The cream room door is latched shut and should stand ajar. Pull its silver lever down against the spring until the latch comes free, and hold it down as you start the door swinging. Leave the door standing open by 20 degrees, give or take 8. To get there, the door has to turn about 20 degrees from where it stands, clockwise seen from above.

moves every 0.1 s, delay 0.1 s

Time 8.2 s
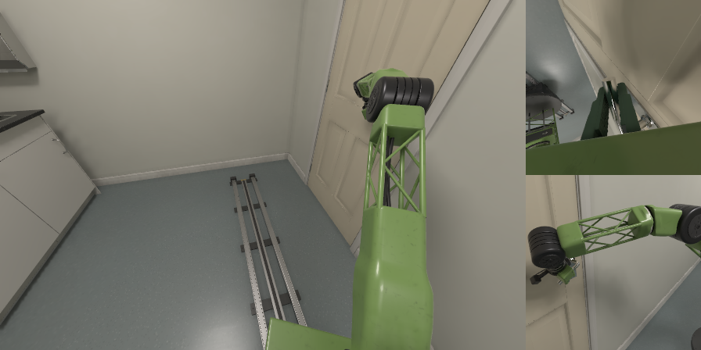C537 R658597470553578466583462542016e591535380

R501509490486499499500
R496506492492500500500
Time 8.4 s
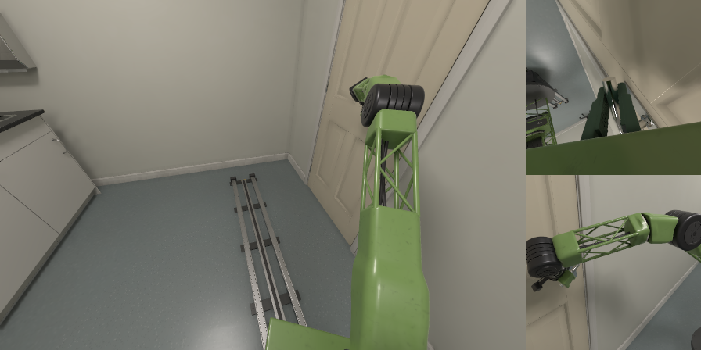C537 R658599468555571456582465546016e591542385

R489505493496501501500
R482504493498502502500
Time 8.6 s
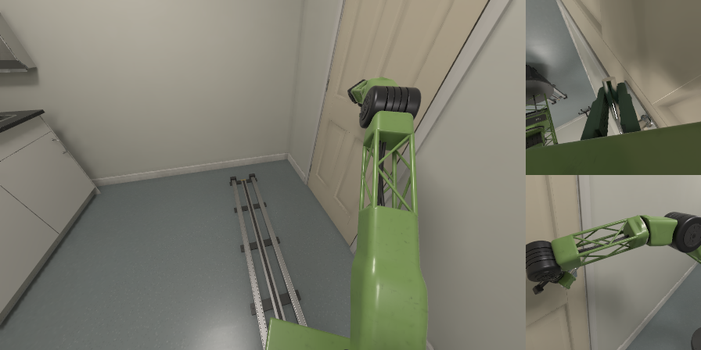C537 R657599467555570454582466546016e590542385

R475503494499503502500
R470502495501503502500
